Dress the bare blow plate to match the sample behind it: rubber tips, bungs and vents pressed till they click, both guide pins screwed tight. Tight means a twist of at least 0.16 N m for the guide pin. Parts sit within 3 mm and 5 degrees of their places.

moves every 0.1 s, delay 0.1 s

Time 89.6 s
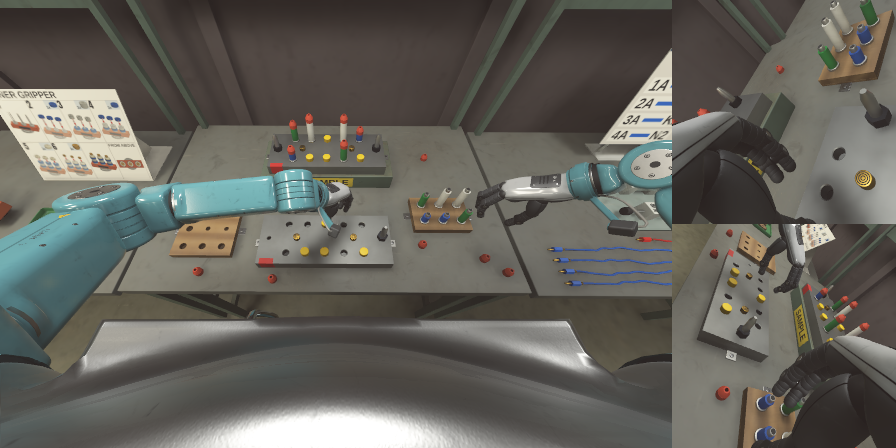C559 R591608318500600500411500545044t515517624i524577625m506577625e627566240 L497625331500600501444501417046t515484624i524423625m506423625e413572295 E500560

R500501501500482500500 L444503510500491500500
R500501501500481500500 L443503510499491500500e462487480
R500502501499481500500 L444503510499492500500e464485479
R500502501499481500500 L444502510500492500500e467485478
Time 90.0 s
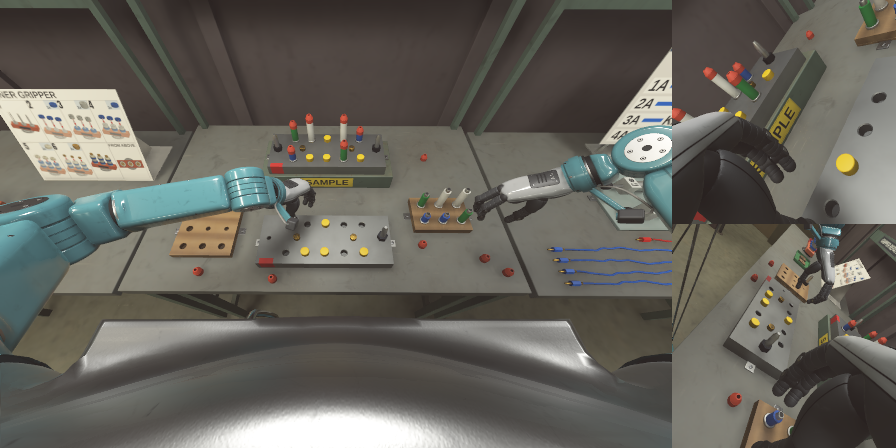C559 R591608319500600501402499519045t515517624i524577625m506577625e626568247 L473627335500600500454500411046t515484624i524423625m506423625e396569287 E500560

R500502501500481499500 L444503509500491501500e470486477
R500501500500481499500 L443503509500491501500
R500501500500482500500 L444503510500492500500
R500502500500482500500 L444502510500492500500
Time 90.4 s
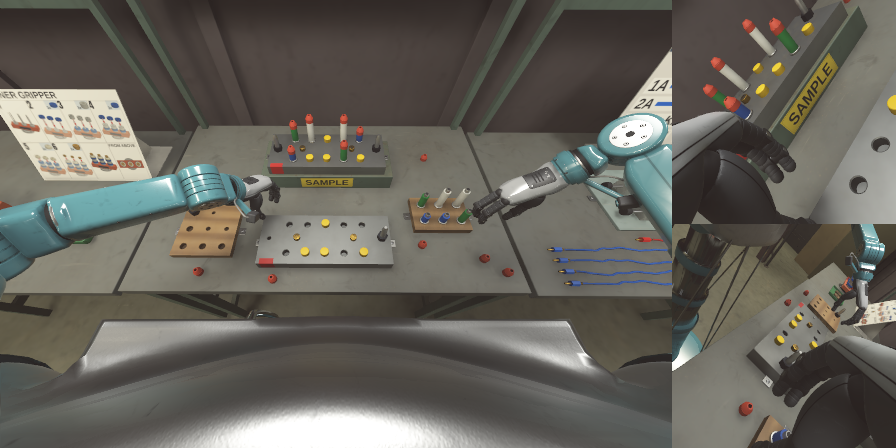C559 R591609319500600500400500492045t515517624i524577625m506577625e623569255 L449628339500600500466500406046t515484624i524423625m506423625e383563277 E500560

R500502501500482500500 L444502510500491500500
R500501501500483499500e495498515 L443503510500491500500
R500501500500487499500 L443503510500492500500
R500501500500490500500e500494508 L444502510500492500500
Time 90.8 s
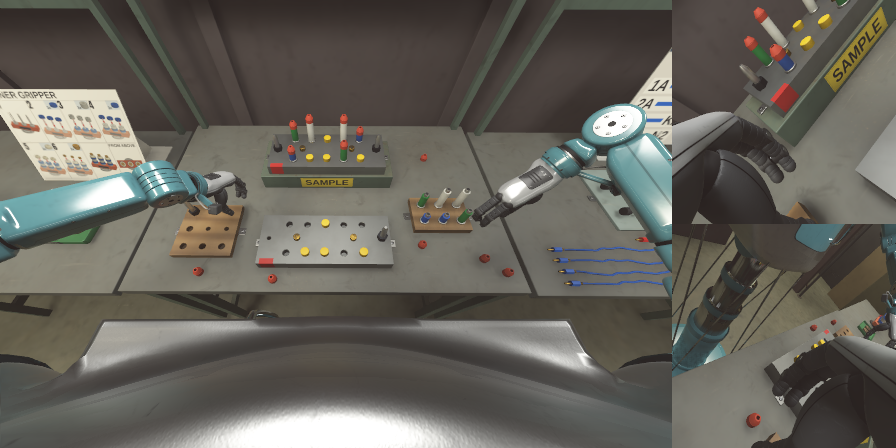C559 R591610319500600500406500467045t515517624i524577625m506577625e620570261 L425629343500600500478500403046t515484624i524423625m506423625e375557268 E500560

L444502510500491501500
L444503510500491501500
L444504510500491500500
L446507509500492500500e498495499
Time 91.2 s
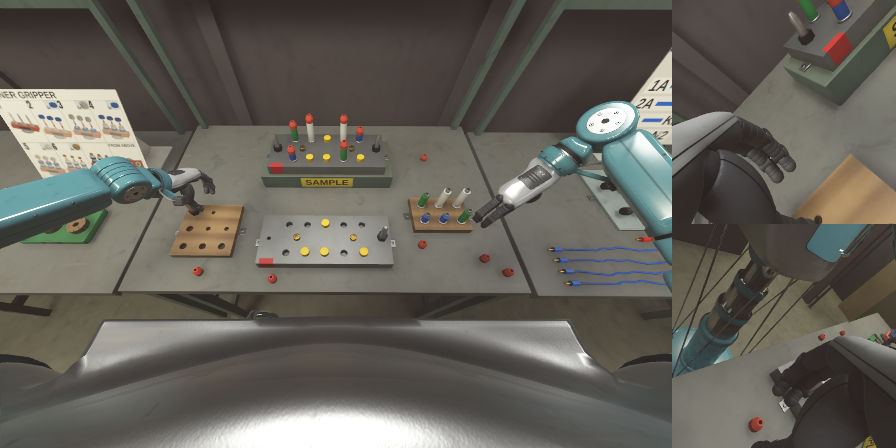C559 R591610319500600500408500461045t515517624i524577625m506577625e620568263 L401630348500600500490500401046t515484624i524423625m506423625e371553263 E500560

L455516508500493500500e501499502
L468525506501495500500
L484529503
L495526501500499501500
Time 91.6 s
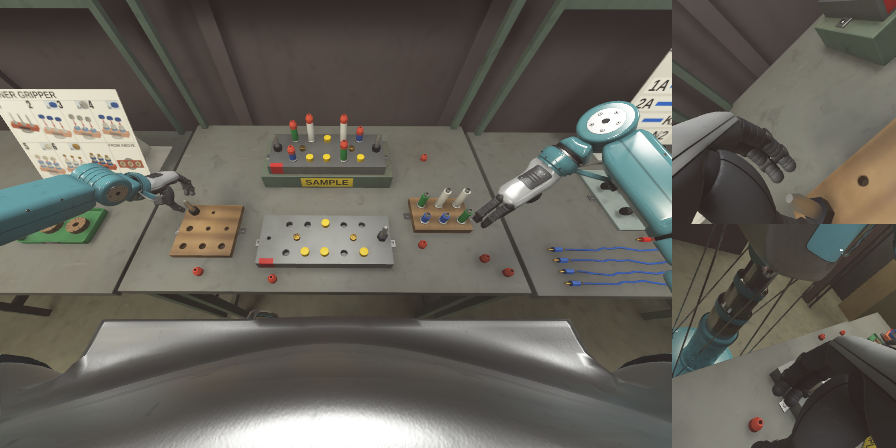C559 R591610319500600500408500461045t515517624i524577625m506577625e620568263 L385638351501600500499500400046t515484624i524423625m506423625e371553264 E500560

L499515500
hold
L500500500
hold
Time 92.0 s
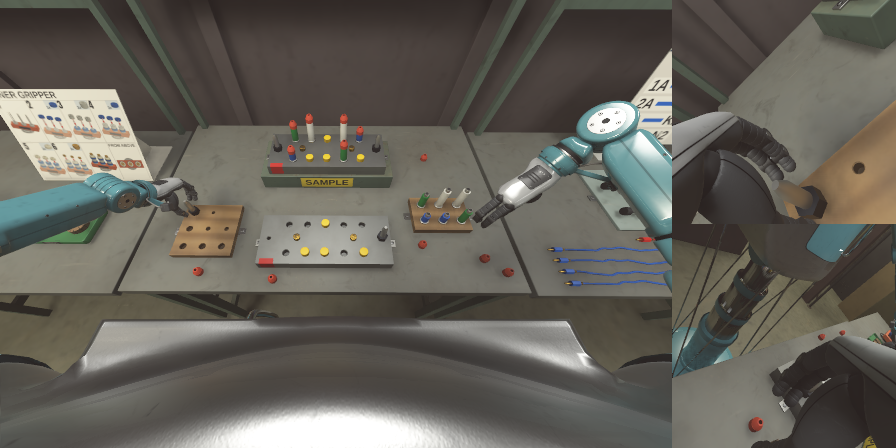C559 R591610319500600500408500461045t515517624i524577625m506577625e620568263 L384643351500600500499500400046t515484624i524423625m506423625e373557266 E500560

hold
hold
Le501507496
Le501512492
Le502515492
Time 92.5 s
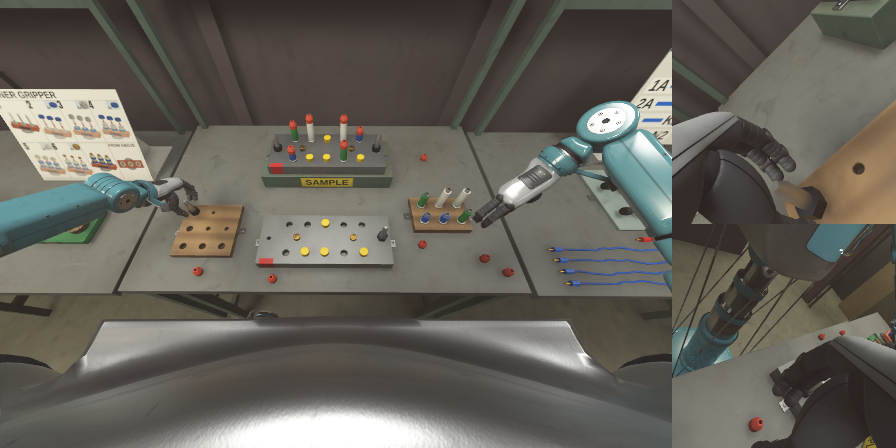C559 R591610319500600500408500461045t515517624i524577625m506577625e620568263 L384643351500600500499500400046t515484624i524423625m506423625e373558265 E500560

Le503515492
Le503514492
Le504515493
Le505516493
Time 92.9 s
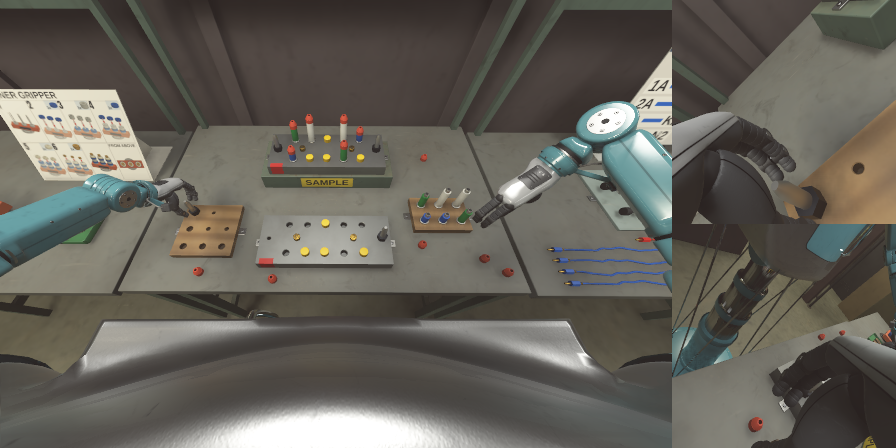C559 R591610319500600500408500461045t515517624i524577625m506577625e620568263 L384643351500600500499500400046t515484624i524423625m506423625e374564262 E500560

L500500500e506517493
Le507518493
Le509519493
Le510519494
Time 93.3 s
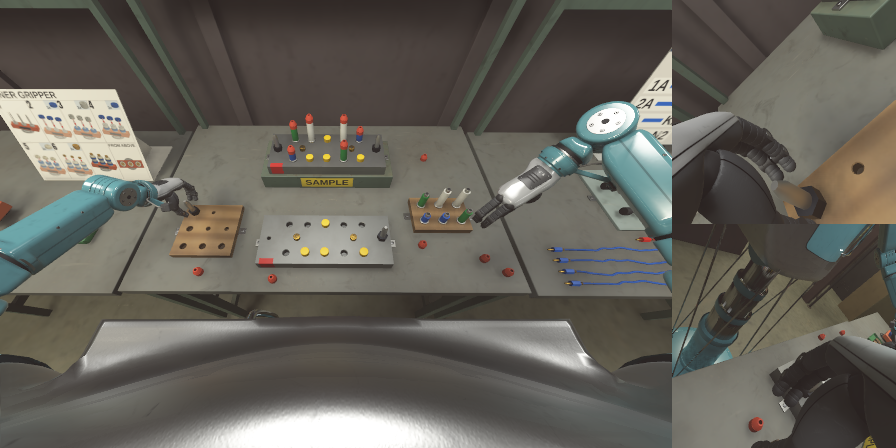C559 R591610319500600500408500461045t515517624i524577625m506577625e620568263 L384643351500600500499500400046t515484624i524423625m506423625e377571259 E500560

Le512520495
Le514521495
Le513518496
hold
